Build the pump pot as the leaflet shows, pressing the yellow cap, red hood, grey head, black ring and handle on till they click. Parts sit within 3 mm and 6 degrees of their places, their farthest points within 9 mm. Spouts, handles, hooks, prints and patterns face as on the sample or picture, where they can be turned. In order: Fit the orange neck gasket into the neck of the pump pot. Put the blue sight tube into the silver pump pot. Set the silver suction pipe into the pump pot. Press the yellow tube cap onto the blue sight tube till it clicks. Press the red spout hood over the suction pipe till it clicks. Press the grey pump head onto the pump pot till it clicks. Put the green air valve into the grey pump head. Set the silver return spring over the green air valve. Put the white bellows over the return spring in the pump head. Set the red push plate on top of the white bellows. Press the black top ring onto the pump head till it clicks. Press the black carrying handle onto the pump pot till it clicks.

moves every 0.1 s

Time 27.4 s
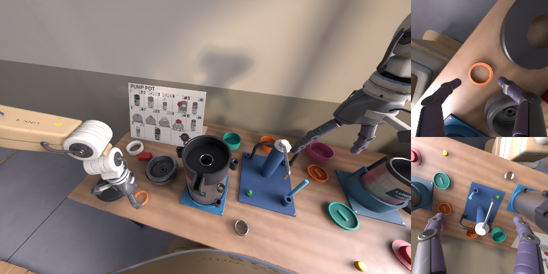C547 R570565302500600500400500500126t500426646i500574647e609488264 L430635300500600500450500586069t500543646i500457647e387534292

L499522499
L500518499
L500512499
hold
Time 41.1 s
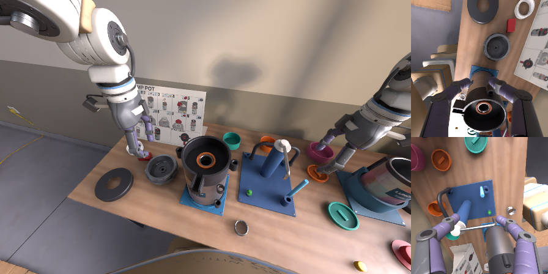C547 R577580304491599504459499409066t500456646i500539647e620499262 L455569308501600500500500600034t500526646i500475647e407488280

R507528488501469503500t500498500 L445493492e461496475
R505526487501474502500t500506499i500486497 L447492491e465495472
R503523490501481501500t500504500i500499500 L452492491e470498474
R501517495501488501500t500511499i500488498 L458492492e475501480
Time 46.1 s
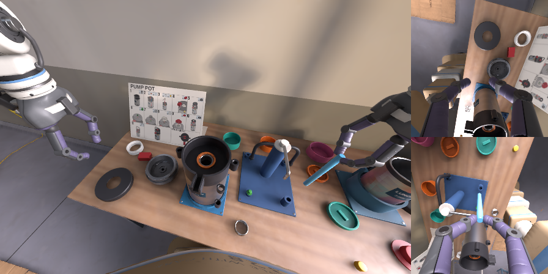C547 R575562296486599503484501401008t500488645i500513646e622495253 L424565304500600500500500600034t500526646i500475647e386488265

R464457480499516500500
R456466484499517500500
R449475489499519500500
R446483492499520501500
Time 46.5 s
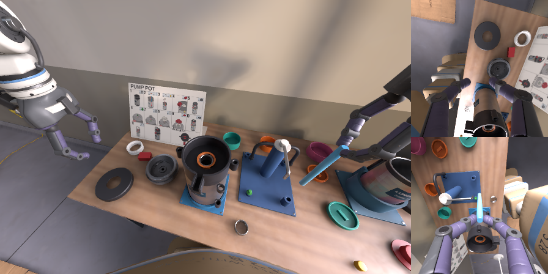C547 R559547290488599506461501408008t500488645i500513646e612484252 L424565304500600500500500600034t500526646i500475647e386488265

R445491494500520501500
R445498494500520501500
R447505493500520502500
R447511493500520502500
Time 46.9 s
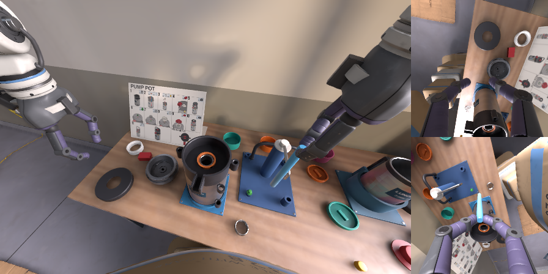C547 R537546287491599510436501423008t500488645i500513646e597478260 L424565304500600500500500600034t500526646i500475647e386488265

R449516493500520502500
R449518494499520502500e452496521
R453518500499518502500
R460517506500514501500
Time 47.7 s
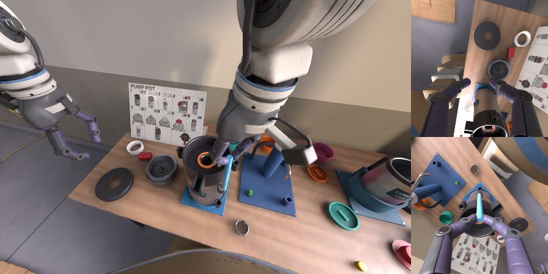C547 R509557291494599511413501450008t500488645i500513646e569477271 L425565304500600500500500600034t500526646i500475647e387488265

R501499499501500501500
hold
hold
hold
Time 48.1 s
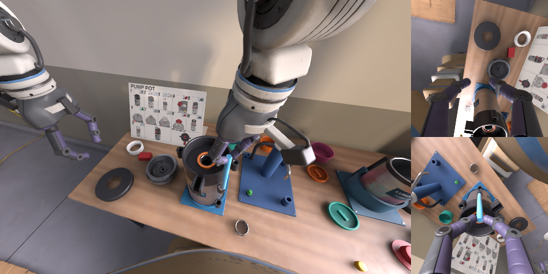C547 R509557291493599512413500450008t500488645i500513646e569477272 L424565304500600500500500600034t500526646i500475647e386488265

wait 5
R502499499
hold
hold
R501499498
hold
R500501500
R500502502499500501500
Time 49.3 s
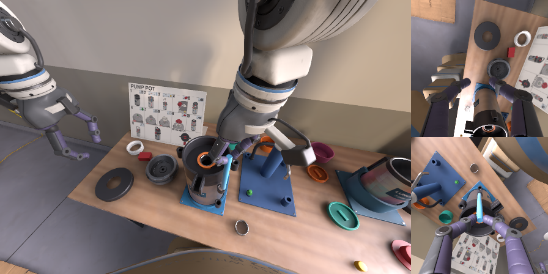C547 R509557291493599512413500450008t500488645i500513646e569478272 L424565304500600500500500600034t500526646i500475647e386488265

R500503502
R501503502
R501504500
R501504499
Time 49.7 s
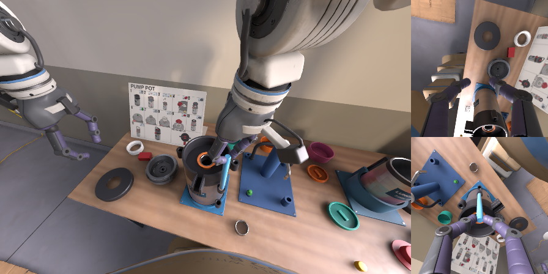C547 R509559292492599511413499450008t500488645i500513646e569479273 L424565304500600500500500600034t500526646i500475647e386488265

R501505498
R501505499
hold
hold
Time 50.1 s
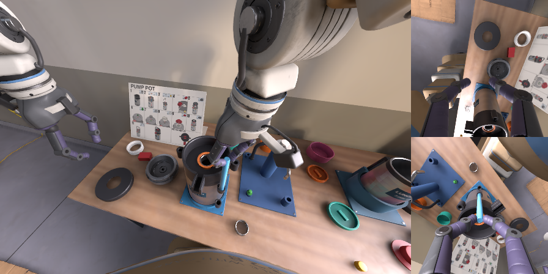C547 R509561292492599511413499450008t500488645i500513646e569480275 L424565304500600500500500600034t500526646i500475647e386488265

hold
R501509498
R502522498
R502536498e495514518
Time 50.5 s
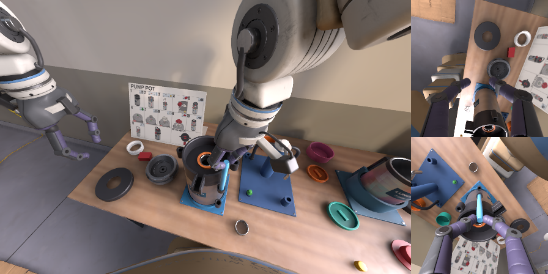C547 R509565292492599511413499450008t500488645i500513646e568481277 L424565304500600500500500600034t500526646i500475647e386488265

R501543499e491518521
R501545499e489521521
R501541498e490521520
R501531498e492517515
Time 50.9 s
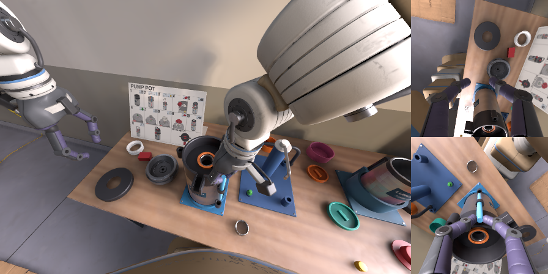C547 R509583292493599511413499450008t500488645i500513646e564489285 L424565304500600500500500600034t500526646i500475647e386488265

R501521498e494512511
R502510499e498507506
R501502499e500502502
hold
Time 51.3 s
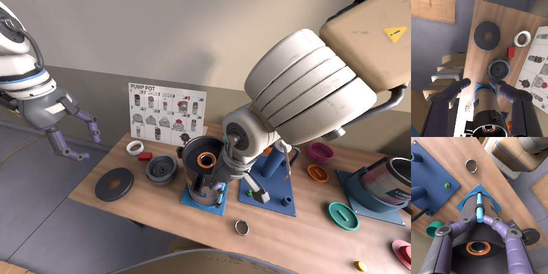C547 R509589292492599511413499450008t500488645i500513646e562492288 L424565304500600500500500600034t500526646i500475647e386488265

hold
hold
R501499499
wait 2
R501500499
R501502499499500501500
R501504499
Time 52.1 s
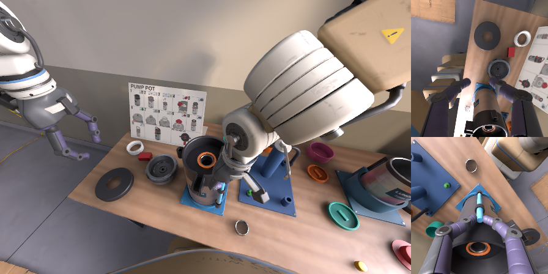C547 R509590292492599511413498450008t500488645i500513646e562493288 L424565304500600500500500600034t500526646i500475647e386488265

R501505499
R501505499
R501505499
R501505499
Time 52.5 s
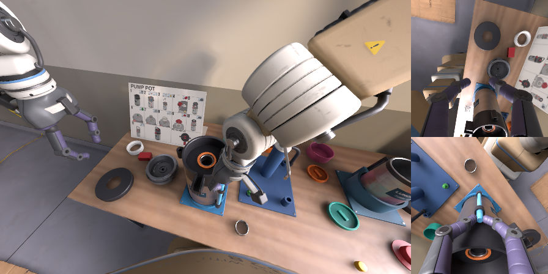C547 R509592292492599510413498450008t500488645i500513646e562495289 L424565304500600500500500600034t500526646i500475647e386488265

R501505499
R501504499
R501504499
R501503499
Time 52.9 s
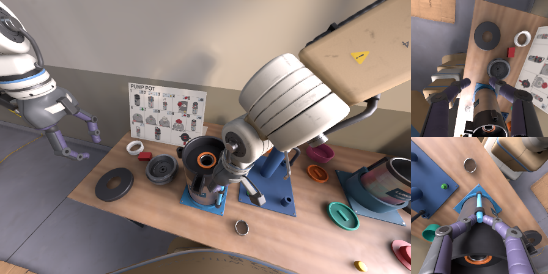C547 R509595292492599510413498450008t500488645i500513646e561496290 L424565304500600500500500600034t500526646i500475647e386488265

hold
R501500498
hold
R501499499
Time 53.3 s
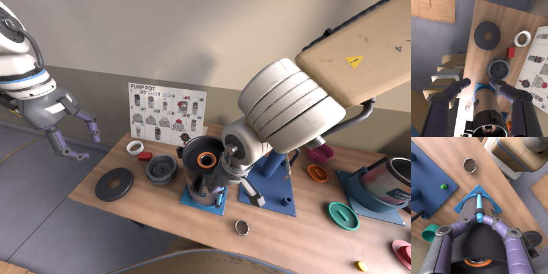C547 R509595292492599510413498450008t500488645i500513646e561497290 L424565304500600500500500600034t500526646i500475647e386488265

Rt500506498i500491497
Rt500499500i500499500
Rt500498500i500502500
Rt500496500i500504500
Ri500504500
Ri500503500
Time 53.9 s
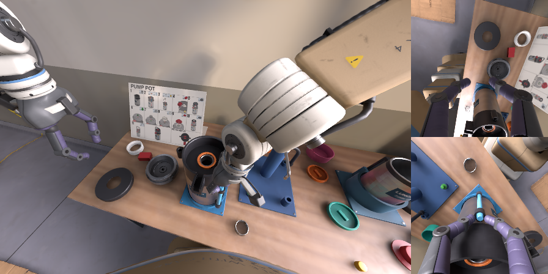C547 R509595292492599510413498450017t500484646i500517646e561497290 L424565304500600500500500600034t500526646i500475647e386488265

Rt500497500
hold
hold
Rt500499500i500501500
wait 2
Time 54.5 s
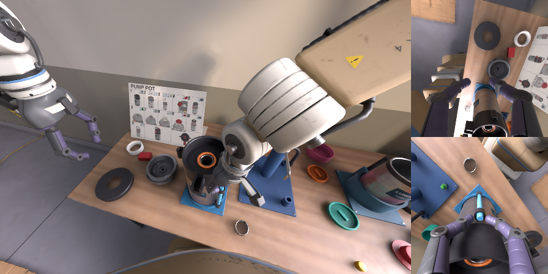C547 R509595292492599510413498450021t500481646i500519646e561497290 L424565304500600500500500600034t500526646i500475647e386488265

R504490494t500488500i500512500
R506479491t500476500i500524500
R508467492501501501500
R510459497502503501500i500514500e521475480
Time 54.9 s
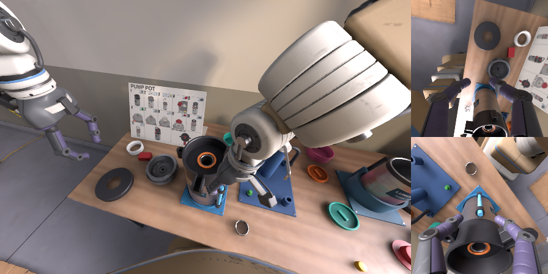C547 R511586290491599511413498451063t500459646i500539647e565492287 L425565304500600500500500600034t500526646i500475647e386488265

R515457507502505501500
R520459516502506501500
R530470523503506501500
R538481527503506500500
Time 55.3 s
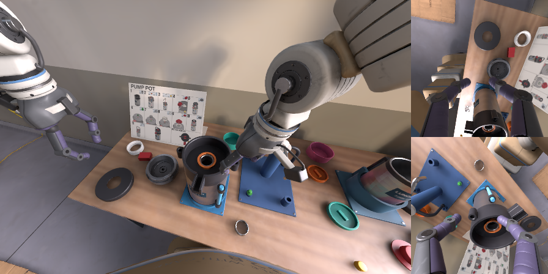C547 R521572297490598516409498458068t500457646i500542647e578485280 L424565304500600500500500600034t500526646i500475647e386488265

R543491527503507500500
R546495528504507500500e537506492
R545498526504506500500e534508492
R546500527504506500500e533510492
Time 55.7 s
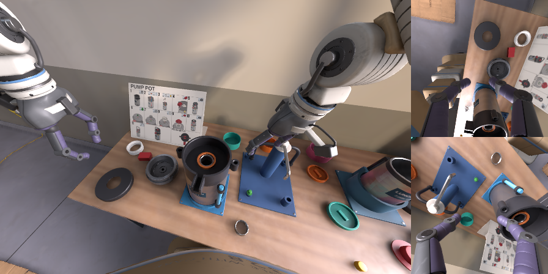C547 R539570309491597521406499466068t500457646i500542647e593487276 L424565304500600500500500600034t500526646i500475647e386488265

R546501527504506500500e531512493
R546502527503506500500e528513493 L501499499
R545503527503506500500e525514494
R543505527503506500500e521514496
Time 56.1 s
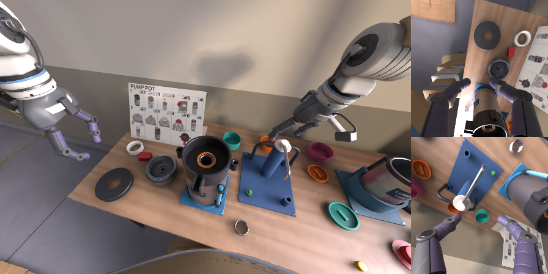C547 R558572321492596525403499474068t500457646i500542647e606493273 L424565304500600500500500600034t500526646i500475647e386488265

R535510524503505500500
R527514519503504499500
R516516512
R506514504502502500500
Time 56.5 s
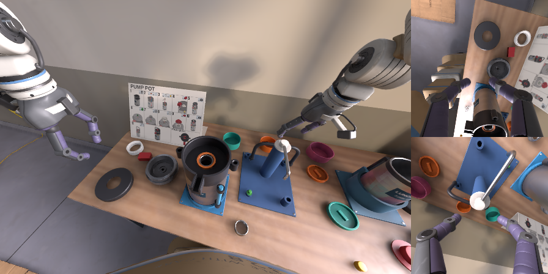C547 R567578329493596528402500479068t500457646i500542647e611498273 L424565304500600500500500600034t500526646i500475647e386488265

R500509500501501500500
hold
hold
R500498499
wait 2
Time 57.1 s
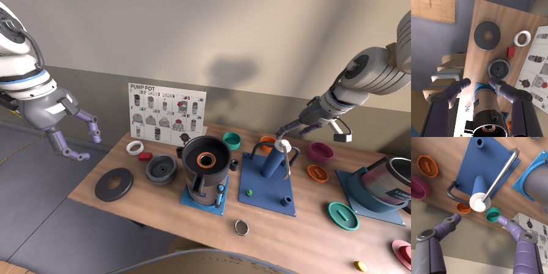C547 R567580329494596529402500479068t500457646i500542647e611500274 L424565304500600500500500600034t500526646i500475647e386488265

hold
hold
hold
hold
R499499499
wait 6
R499505499t500512500i500488500
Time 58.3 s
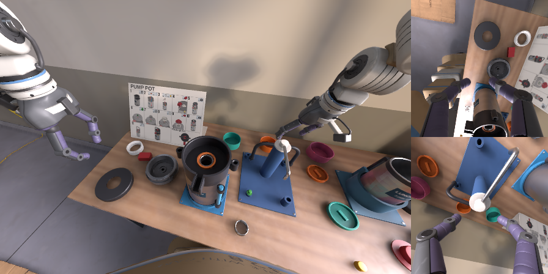C547 R567580329494596529402500479068t500457646i500542647e611500274 L424565304500600500500500600034t500526646i500475647e386488265

R499513499
R499520499t500512500i500488500
R500522499t500512500i500488500
R500518499t500512500i500487500
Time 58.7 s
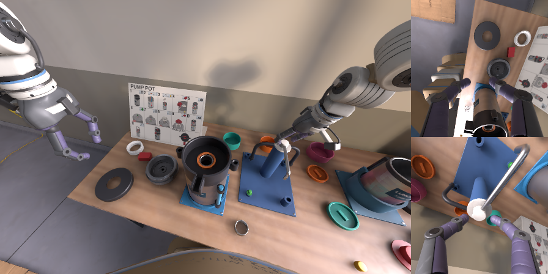C547 R567588329494596528402500479036t500474646i500527647e611503277 L424565304500600500500500600034t500526646i500475647e386488265

R500511499501500500500t500512500i500487500
R500505499t500504499i500493498
Rt500513495i500480492
Rt500523489i500465482
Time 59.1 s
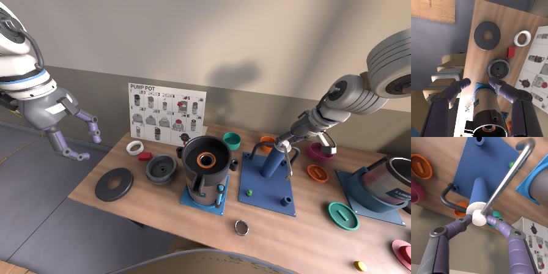C547 R567591329494595529402500479022t500481645i500519646e612505278 L424565304500600500500500600034t500526646i500475647e386488265

Rt500529485i500459475
Ri500460476
Rt500529485i500459476
hold
hold
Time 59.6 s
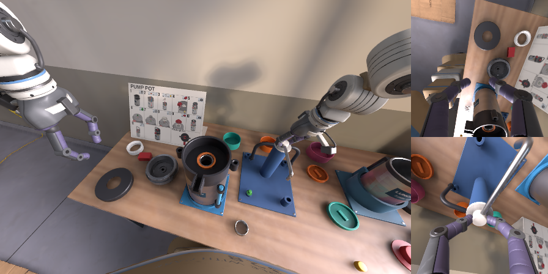C547 R567591329494595529402500479020t500482645i500519646e612505278 L424565304500600500500500600034t500526646i500475647e386488265

R499488498
R499475499e496486493
R499462499e495480489
R500453499e494478487
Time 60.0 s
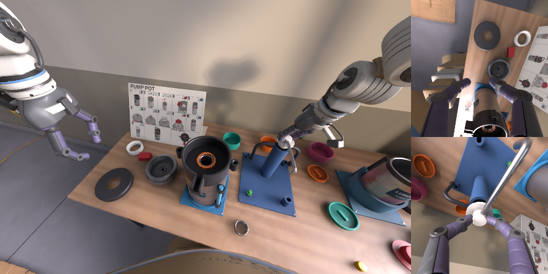C547 R567582329494595529402500479020t500482645i500519646e611500275 L424565304500600500500500600034t500526646i500475647e386488264

R500446499e493477486
R500444499e490477486
R500444499e487477487
R500443499e483476487
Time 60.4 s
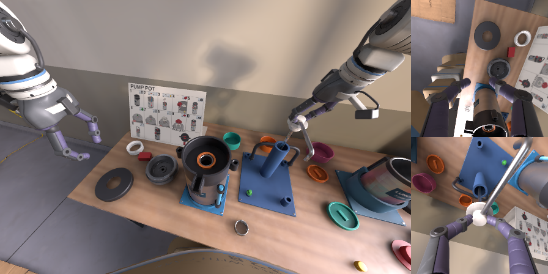C547 R567560329494595529402500479020t500482645i500519646e608491268 L424565304500600500500500600034t500526646i500475647e386488265

R499442499e479474488
R497445498e472472486
R485449496e465472488
R470457494e459476493
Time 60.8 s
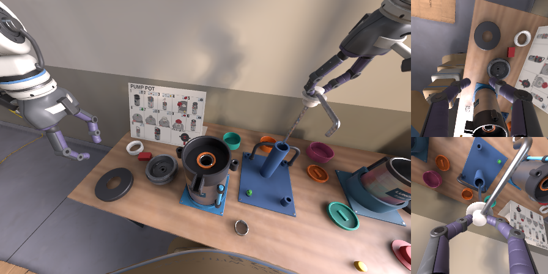C547 R565538329493595529402500479020t500482645i500519646e598480262 L424565304500600500500500600034t500526646i500475647e386488265

R457466492499500499500e455478495
R452473491e454482496
R449479489499500500500e456487498
R449483487e459492499
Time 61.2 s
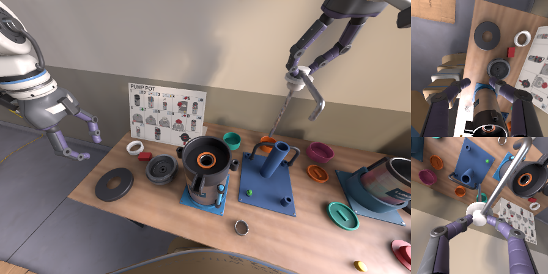C547 R546526325495596528402501479020t500482645i500519646e580472260 L424565304500600500500500600034t500526646i500475647e386488265

R449487485e459493495
R448489484499500500500e457496494
R448492483e457498495
R447494483
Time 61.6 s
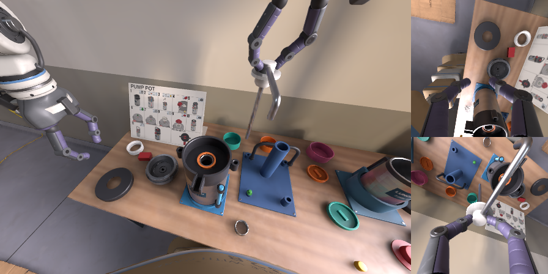C547 R524522319495596527402501480020t500482645i500519646e563470257 L425565304500600500500500600034t500526646i500475647e386488265

R448495483
R449496483499500501500
R457502485e466508494
R466509488e478507498
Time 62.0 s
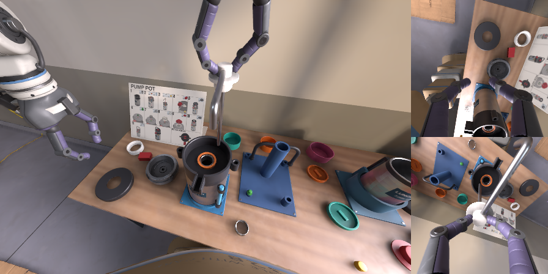C547 R503522313495596526402501480020t500482645i500519646e546472254 L425566304500600500500500600034t500526646i500475647e387488265

R482513492
R494514496500499501500
R500509499
hold
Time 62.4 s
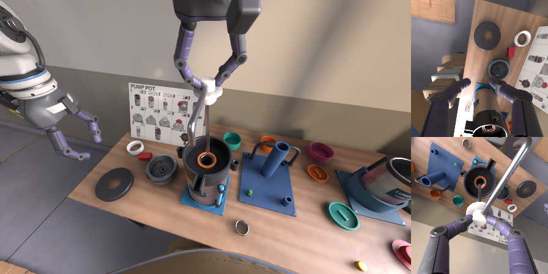C547 R498527311495596526402500479020t500482645i500519646e545473256 L425565304500600500500500600034t500526646i500475647e387488265

hold
R501499498
R502501498500501500500
R503510498500504500500
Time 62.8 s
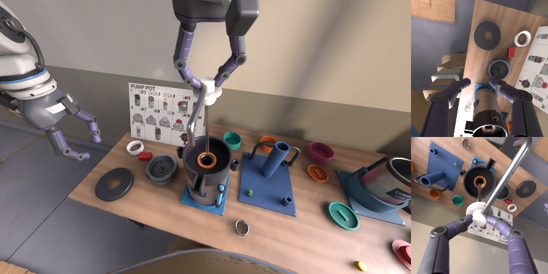C547 R498527311495596526402500479020t500482645i500519646e545473257 L425565304500600500500500600034t500526646i500475647e387488265

R502522498501506501500
R501535498501505501500
R502545498501503501500
R502551498
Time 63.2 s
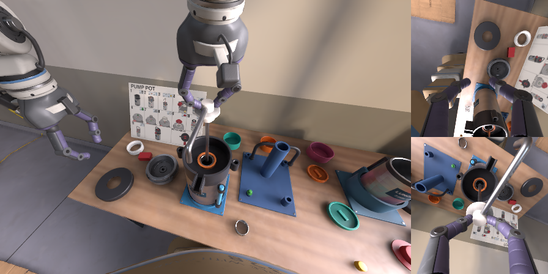C547 R498538311496596527401500486020t500482645i500519646e551476266 L425565304500600500500500600034t500526646i500475647e387488265

R501553498e507517529
R501555497e502519527
R501554498e499521526
R502548498
